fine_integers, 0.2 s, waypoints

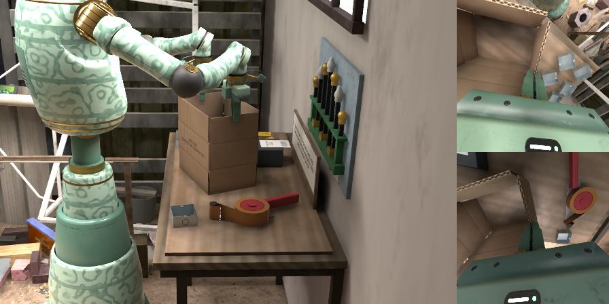R 450 -275 1080, 1 1 -100, 4 -100 -1, 2. L 429 -12 1079, 0 0 -100, -4 100 0, 2. Base. Camera -274 -1901 1693, 37 85 -38, 92 -39 2
45039,-27532,108002,-31344,-685,-128,231,42926,-1188,107932,692,-31406,28,218,0,0,0

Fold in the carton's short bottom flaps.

44977,-27761,107955,-31307,-1729,-117,0,42900,-1565,107927,1738,-31360,17,0,-7,-10,0
